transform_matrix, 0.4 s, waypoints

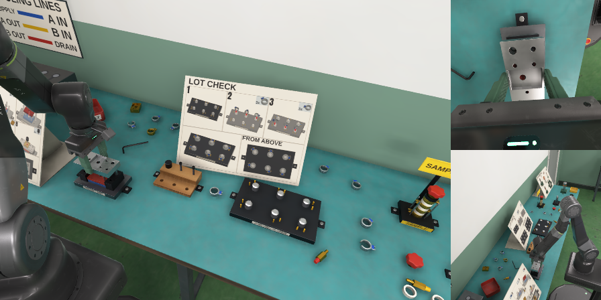R 394 127 92, 0 1 -100, -100 -1 0, 58. Base. Camera -40 -415 716, 70 23 -68, 36 -93 5
matrix: 0.014 -1.000 -0.003 0.394 -1.000 -0.014 0.006 0.127 -0.006 0.002 -1.000 0.092; gripper: 0.058
base: 0.000 0.000 0.000

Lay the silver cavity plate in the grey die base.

matrix: 0.014 -1.000 -0.002 0.394 -1.000 -0.014 0.006 0.128 -0.006 0.002 -1.000 0.084; gripper: 0.048
